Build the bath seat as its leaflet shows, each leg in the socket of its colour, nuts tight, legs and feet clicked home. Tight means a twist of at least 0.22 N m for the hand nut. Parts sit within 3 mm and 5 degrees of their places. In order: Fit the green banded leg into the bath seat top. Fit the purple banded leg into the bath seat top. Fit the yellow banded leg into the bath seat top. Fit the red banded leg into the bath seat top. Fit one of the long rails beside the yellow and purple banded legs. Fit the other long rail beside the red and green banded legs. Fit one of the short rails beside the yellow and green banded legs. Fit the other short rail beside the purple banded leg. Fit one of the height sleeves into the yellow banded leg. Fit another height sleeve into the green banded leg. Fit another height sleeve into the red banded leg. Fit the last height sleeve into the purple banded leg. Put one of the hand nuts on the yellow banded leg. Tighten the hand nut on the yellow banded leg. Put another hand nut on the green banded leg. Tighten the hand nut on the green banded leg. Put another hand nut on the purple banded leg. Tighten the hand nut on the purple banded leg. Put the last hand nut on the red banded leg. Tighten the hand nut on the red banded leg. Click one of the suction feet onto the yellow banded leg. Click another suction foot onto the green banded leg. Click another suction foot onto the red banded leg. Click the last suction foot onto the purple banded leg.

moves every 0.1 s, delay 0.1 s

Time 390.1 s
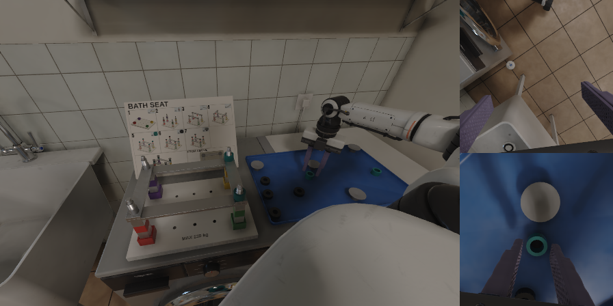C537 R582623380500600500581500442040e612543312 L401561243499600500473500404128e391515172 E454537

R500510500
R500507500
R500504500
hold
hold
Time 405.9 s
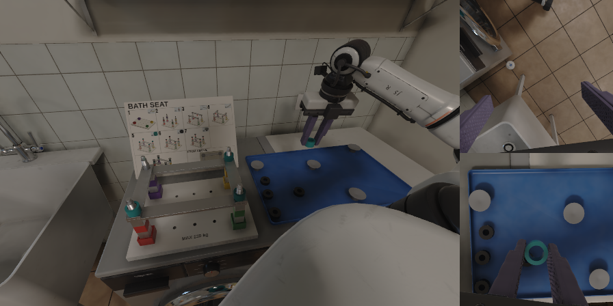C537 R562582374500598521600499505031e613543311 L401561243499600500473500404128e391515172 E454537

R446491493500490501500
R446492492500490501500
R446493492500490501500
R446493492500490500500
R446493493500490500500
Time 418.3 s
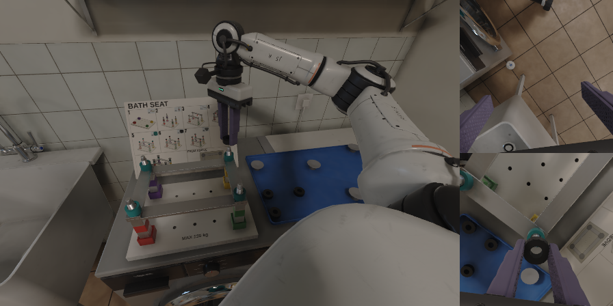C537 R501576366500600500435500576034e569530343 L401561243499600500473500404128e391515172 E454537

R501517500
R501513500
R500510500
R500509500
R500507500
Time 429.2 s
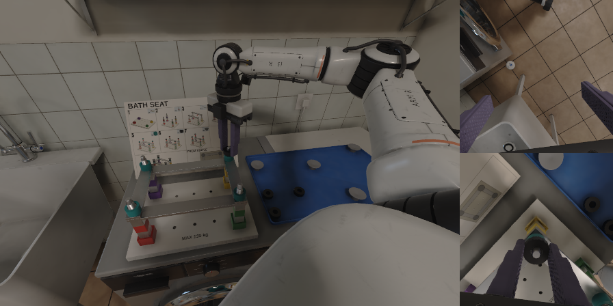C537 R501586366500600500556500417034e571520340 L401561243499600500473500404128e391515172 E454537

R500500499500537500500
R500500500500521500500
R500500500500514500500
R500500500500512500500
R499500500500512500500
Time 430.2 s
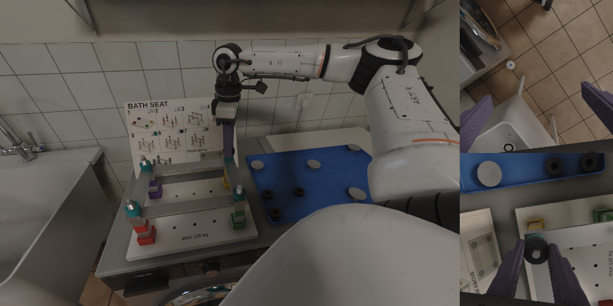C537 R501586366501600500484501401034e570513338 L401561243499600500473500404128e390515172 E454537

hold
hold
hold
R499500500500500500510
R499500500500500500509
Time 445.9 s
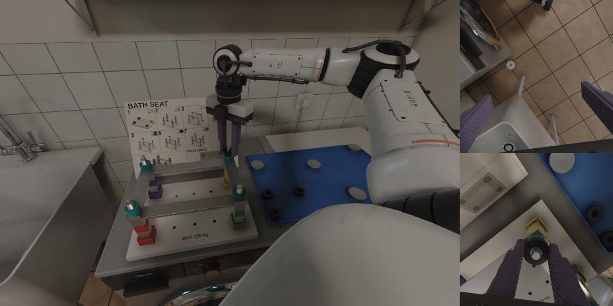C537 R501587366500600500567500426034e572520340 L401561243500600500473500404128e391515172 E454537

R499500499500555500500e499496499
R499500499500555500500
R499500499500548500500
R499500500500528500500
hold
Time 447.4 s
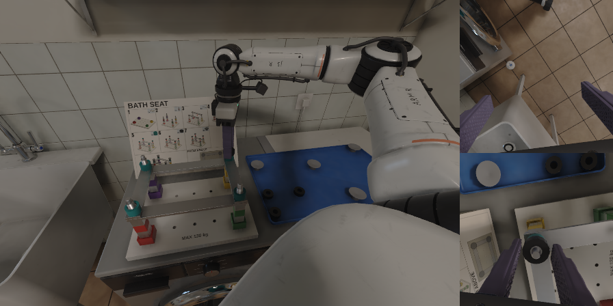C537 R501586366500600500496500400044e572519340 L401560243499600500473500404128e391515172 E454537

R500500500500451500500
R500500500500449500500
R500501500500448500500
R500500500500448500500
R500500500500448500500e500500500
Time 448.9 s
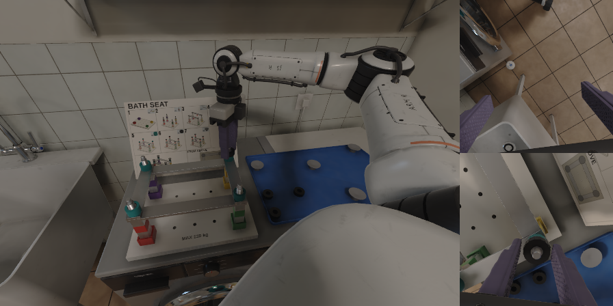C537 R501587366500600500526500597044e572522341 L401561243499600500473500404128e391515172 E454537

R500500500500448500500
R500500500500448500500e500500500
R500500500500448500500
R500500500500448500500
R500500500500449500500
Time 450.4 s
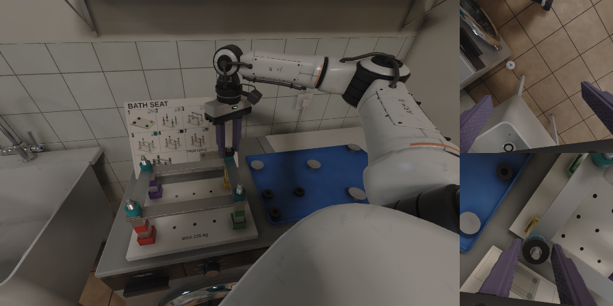C537 R501587366500600500421500439044e572525341 L401561243499600500473500404128e391515172 E454537

R500500500500500500460
R500500500500500500460
R500500500500500500460
hold
R499500500500500500490
R500500500500500500490
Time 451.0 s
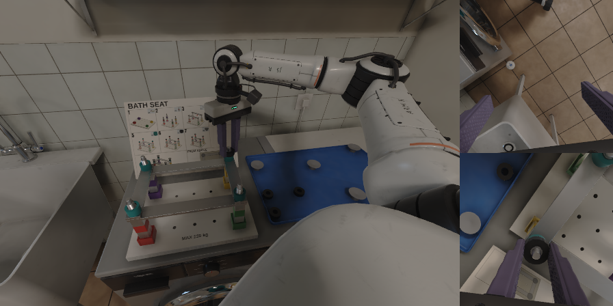C537 R501587366500600500421500439034e572525341 L401561243499600500473500404128e391515172 E454537

R500500500500501500490
R500500500500516500500
R499500500500536500500e500496499
R499500500500548500500
R500500500500551500500
R500500500500551500500
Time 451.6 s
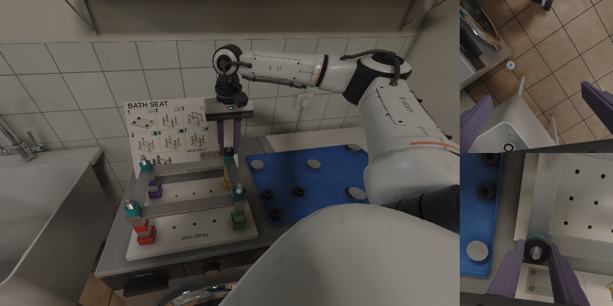C537 R501587366500600500400500499034e572524341 L401560243499600500473500404128e391515172 E454537

R500500500500551500500e501496499
R500500500500551500500
R500500500500551500500
R500500500500551500500
R500500500500551500500
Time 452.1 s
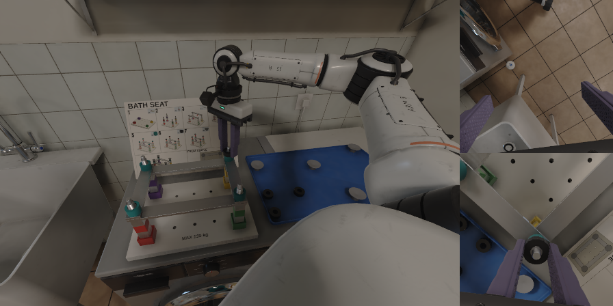C537 R501587366500600500442500582034e572523341 L401561243499600500473500404128e391515172 E454537

R500500500500551500500e500496499
R500500500500551500500
R500500500500551500500
R500500500500551500500
R500500500500551500500e501497499
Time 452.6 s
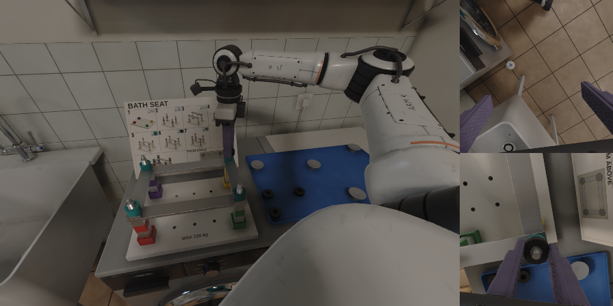C537 R501587366500600500543500590034e572523340 L401561243500600500473500404128e391515172 E454537

R500500500500551500500
R500500500500551500500
R500500499500551500500
R500500499500551500500e500496499
R500500500500551500500
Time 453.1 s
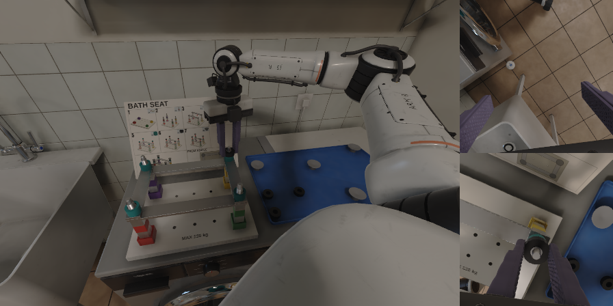C537 R501587366500600500597500525034e572521340 L401561243499600500473500404128e391515172 E454537

R499500500500551500500
R499500500500551500500
R500500500500551500500e500496499
R500500500500551500500
R500500499500551500500
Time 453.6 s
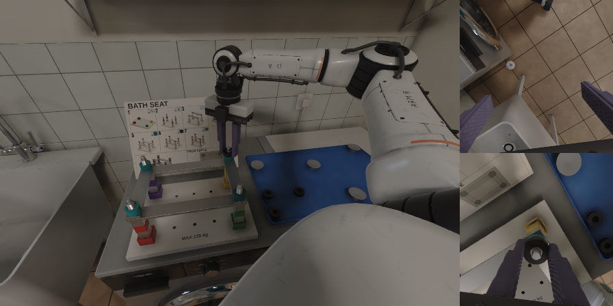C537 R501587366500600500576500435034e572520340 L401561243499600500473500404128e391515172 E454537

R499500500500550500500
R499500500500536500500
R499500500500517500500
hold
hold
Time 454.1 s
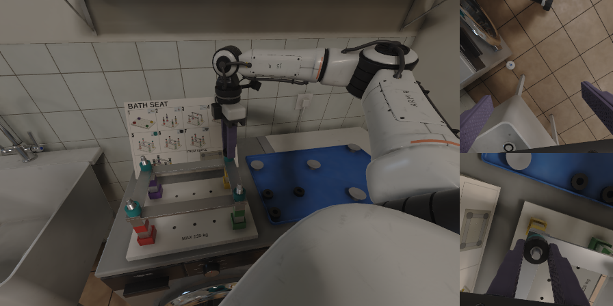C537 R501587366500600500535500406034e571520340 L401561243499600500473500404128e391515172 E454537

R500500500500502500512
hold
hold
hold
R500496500
R500484500e499492498
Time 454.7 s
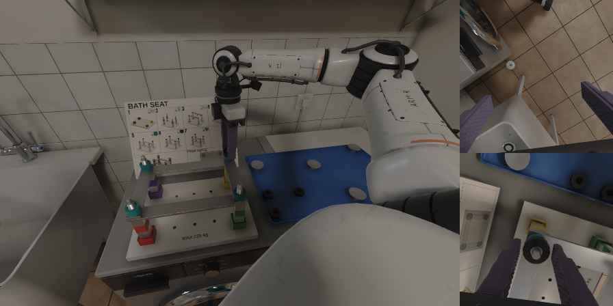C537 R501587366500600500533500406046e571520340 L401561243499600500473500404128e391515172 E454537

R501475499500498500500e501491497
R507475498500492500500e506494496
R512481497500487500500
R516490496500484500500
R517498496500482500500
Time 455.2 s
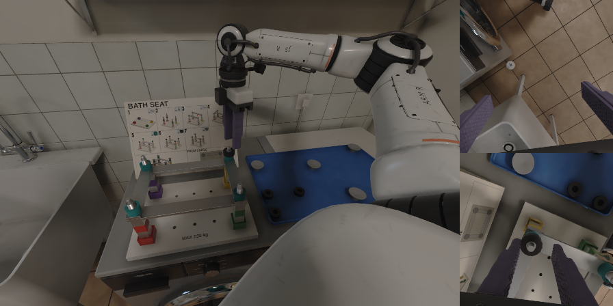C537 R506576365500600500549500413046e576518338 L401561243500600500473500404128e391515172 E454537

R516502496500481500500
R514503496500481500500
R513504496500481499500
R512505496500481499500
R512505497499481500500
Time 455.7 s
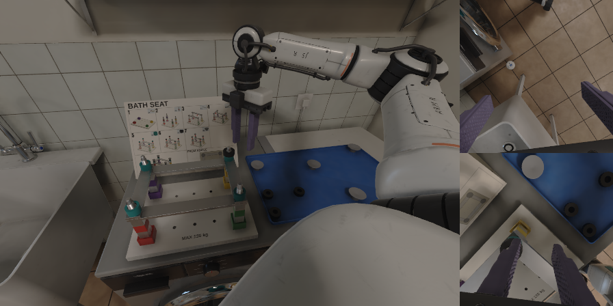C537 R514578363500600501577500436046e583523336 L401561243500600500473500404128e391515172 E454537

R512505497499482500500
R511506497500482500500
R510507497500481500500
R509507498500481500500
R509507498500482500500
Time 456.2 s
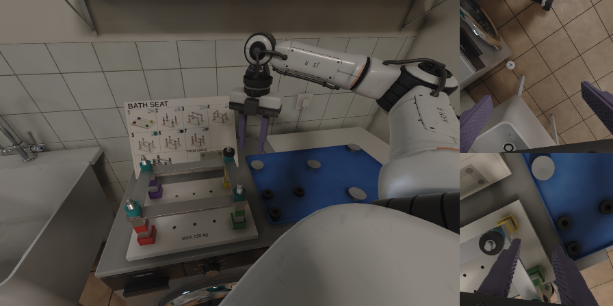C537 R519581361500600500594500467046e588528334 L401561243500600500473500404128e391515172 E454537

R509507498500482500500
R509507498500481500500
R508507498500481500500
R508507498500481500500
R508508497500482500500
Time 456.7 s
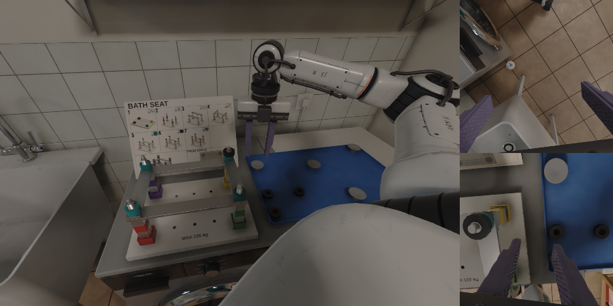C537 R524585360500600500600500503046e592532332 L401561243500600500473500404128e391515172 E454537

R507508497500482500500
R507508498500481500500
R507508499500481500500
R506509499500482500500
R506509498500482500500
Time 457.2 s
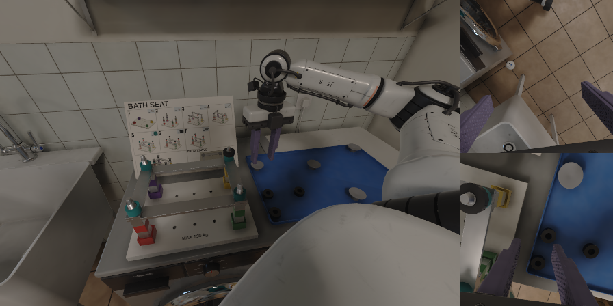C537 R528589359500600500593500537046e596535329 L401561243500600500473500404128e391515172 E454537

R506509498500481500500
R506509498500481500500
R505510499500481500500
R505510499501482500500
R506510499500482500500
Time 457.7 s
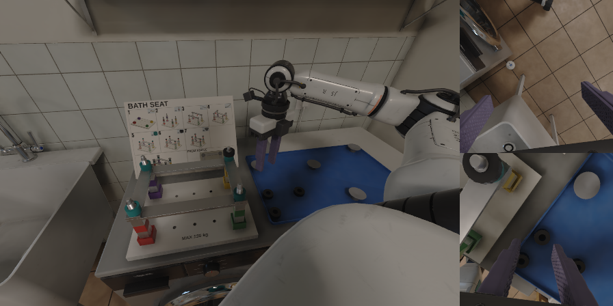C537 R531595358500600500574500568046e599538327 L401561243500600500473500404128e391515172 E454537

R506510498500481500500
R505511499500481500500
R504512499500481500500
R504512499500482500500
R504513499500482500500
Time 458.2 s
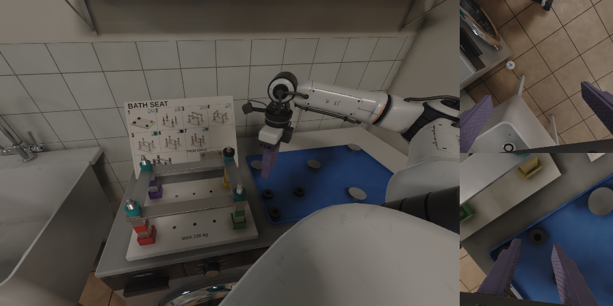C537 R534601357500600500545500589046e601541325 L401561243500600500473500404128e391515172 E454537

R504513499500481500500
R504514498500481500500
R504515499500482500500
R504515499500482500500
R503515499500484500500e503505496
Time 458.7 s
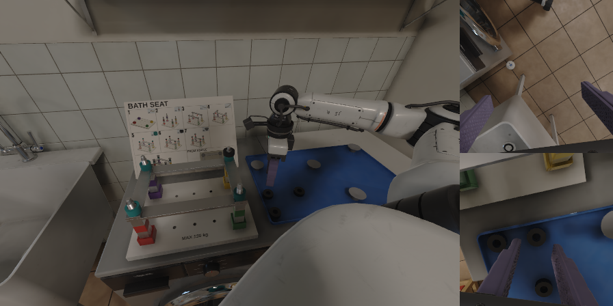C537 R536609357500600500511500599046e603542323 L401561243500600500473500404128e391515172 E454537

R502515499500486500500e502505497
R501513500500489500500
R501509500500493500500
R501505500500496500500
hold
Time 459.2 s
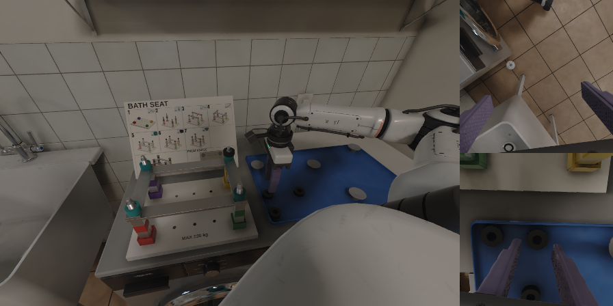C537 R537615357500600500493500600046e603543323 L401561243499600500473500404128e391515172 E454537

R500500500
hold
R500503500
R500513500
R500522501
R500523501
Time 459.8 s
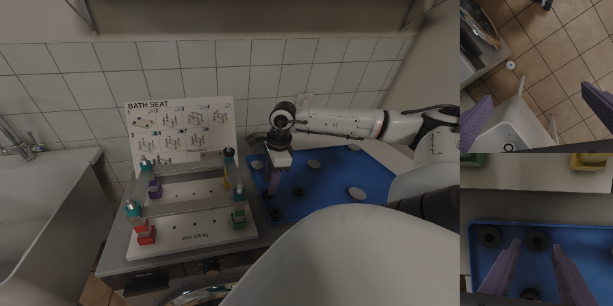C537 R537620357501600500493500600046e603543323 L401561243499600500473500404128e391515172 E454537

R499519500
R500514500
R500510500501500501500
R500506500
R500503500
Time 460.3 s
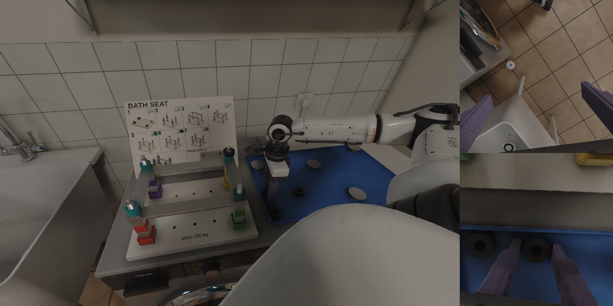C537 R537627357500600500493500600046e602542324 L401561243499600500473500404128e391515172 E454537

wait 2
R500500500500500500460
R500500500500500500460
R500500500500500500460
hold
R500500500500500500460
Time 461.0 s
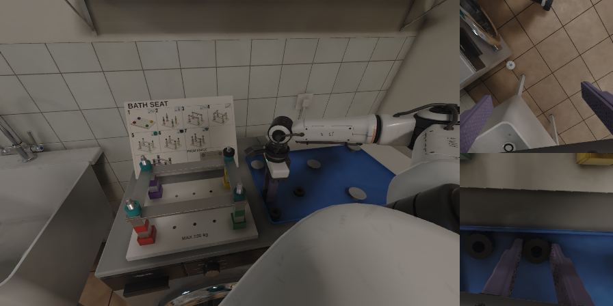C537 R537627357500600500493500600035e602542324 L401561243499600500473500404128e391515172 E454537

hold
hold
R500491500
R500477500
R497465497500496500500
R493459492499489500500
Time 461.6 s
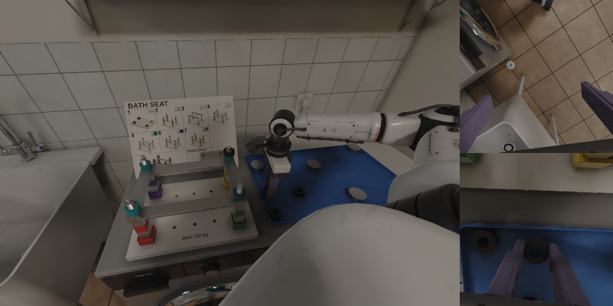C537 R536619356499600501490499600034e603543323 L401561243499600500473500404128e391515172 E454537

R490460489499484499500
R489465488500481499500
R489469489500481500500
R489472488499481500500
R488475487499481500500
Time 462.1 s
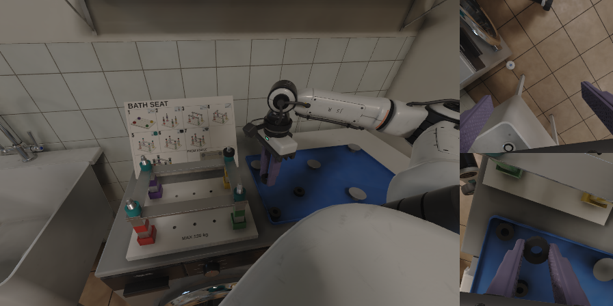C537 R530599350500600500458500591034e601540325 L401561243499600500473500404128e391515172 E454537

R487476487500481500500
R487477486500481500500
R487478486500481500500
R486479485500481500500
R485480484499482500500
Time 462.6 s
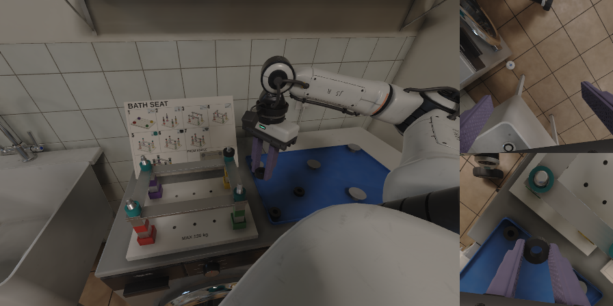C537 R522586342500600501426499567034e596536329 L401561243499600500473500404128e391515172 E454537

R483480483499482500500
R482480481500481500500
R481482480500482500500e482481509
R480484479499485500500
R482488480499488500500
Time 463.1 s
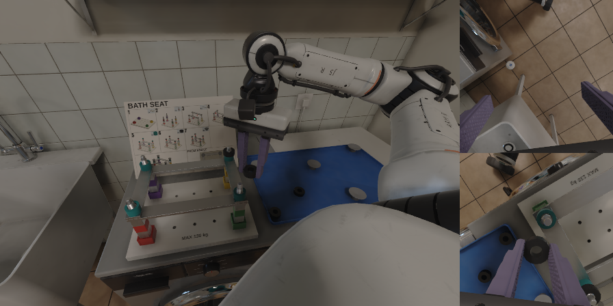C537 R513576332500600500409500542034e586526335 L401561243499600500473500404128e391515172 E454537

R484495483500491500500
R489499489500495500500
hold
hold
R500500500
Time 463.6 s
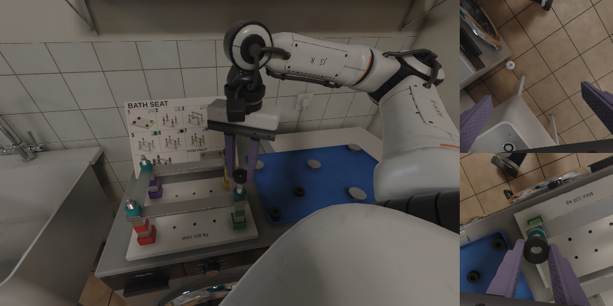C537 R509575327500600500406500534034e581523337 L401560243499600500473500404128e391515172 E454537

hold
R500502500
R500510500
R500517501
R500516501
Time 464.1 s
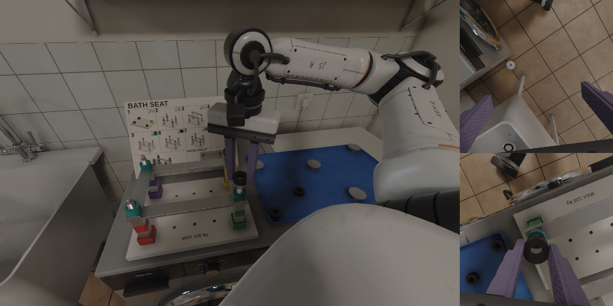C537 R508579327500600500406500534034e582524337 L401560243499600500473500404128e391515172 E454537

R500512500
R500510500
R500508500
R500507500
R500505500500507501500
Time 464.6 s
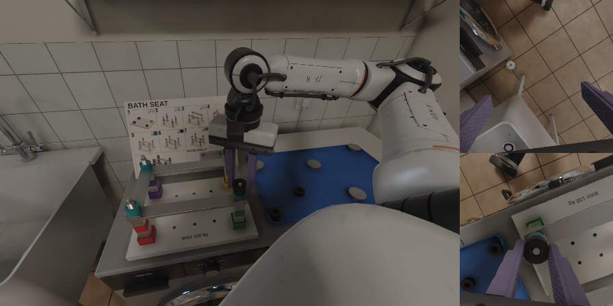C537 R509585327500600500406500535034e582526337 L401560243500600500473500404128e391515172 E454537

R500502500500527501500
R500501500500546500500e500496499
R500501500500554500500
R500501500500555500500
R500501500500554500500
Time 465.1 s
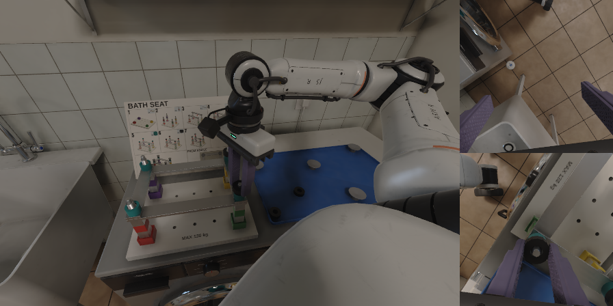C537 R509585327500600500459500591034e583526337 L401561243499600500473500404128e391515172 E454537

R500501500500554500500e500496499
R500501500500555500500
R499501500500555500500
R499501500499554500500
R500501501499554500500
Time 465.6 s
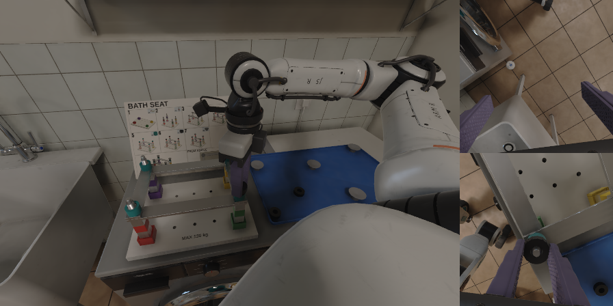C537 R508585327500600500556500583034e583525336 L401561243499600500473500404128e391515172 E454537

R500501501500555500500e501497499
R499501501500555500500
R499501501500555500500
R500501501500555500500
R500501501500555500500e501496498
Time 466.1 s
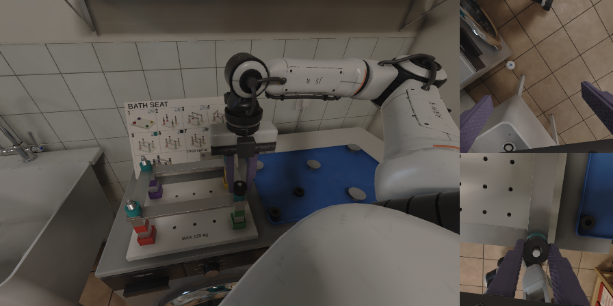C537 R508585327500600500600500493034e583524336 L401561243499600500473500404128e391515172 E454537

R500501501500554500500
R500501501500554500500
R500501501500549500500
R500501501500532500500
R500501501500517499500
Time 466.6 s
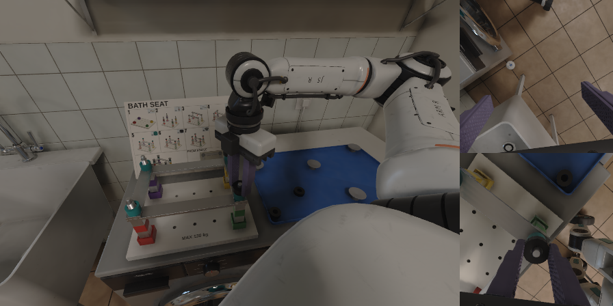C537 R508585327499600500558500419034e583523336 L401561243500600500473500404128e391515172 E454537

R500501501500510499500
R500501501500509500500
R500501501500509500500
R500501501500509500500
R500501501500508500500
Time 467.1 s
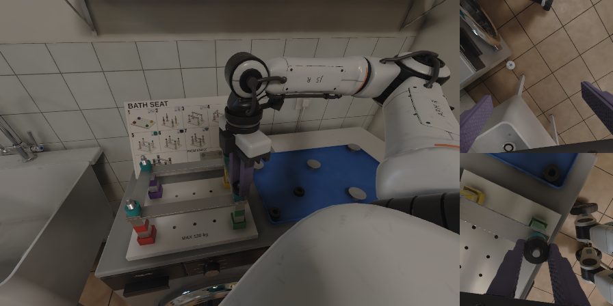C537 R508585327500600500541500409034e583523336 L401561243499600500473500404128e391515172 E454537

R500501500500508500500e501496499
R500501500500509500500e501490497
R499501500500508500500e500482495
R498501499499507500500e498468490
R500500501499508500500e499461485
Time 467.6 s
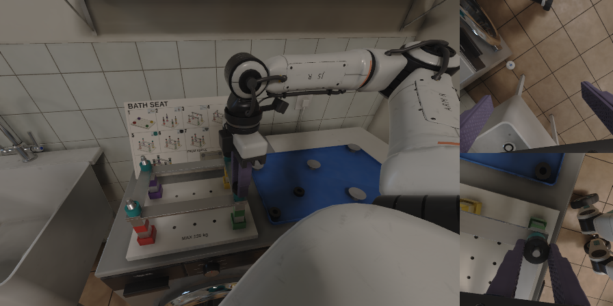C537 R508586327500600500528500404034e583515333 L401561243499600500473500404128e390515172 E454537

R501500502
Re500492496
R500500502500500500500
hold
R500500502500500500510
